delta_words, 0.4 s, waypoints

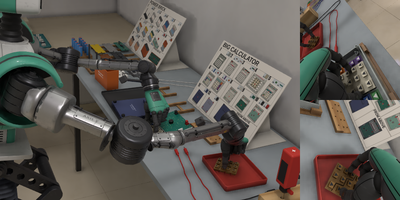R 291 786 1169, 0 100 0, 35 0 94, 22, tips 15 23 124, 16 74 125, 6 45 63, -10 43 56, -22 42 51. L 47 785 1365, -1 100 0, -42 0 91, 31, tips 15 -16 124, 15 -78 126, 7 -45 63, -10 -42 56, -22 -42 51. Base. Camera 1618, 2 44 90, 100 -5 0

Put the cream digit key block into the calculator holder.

R right 0 close 15t501512497i501489498m500499501r500500500l500500500 L down 4 close 15t501488498i501512498m500500500r500500500l501501501 B500500500
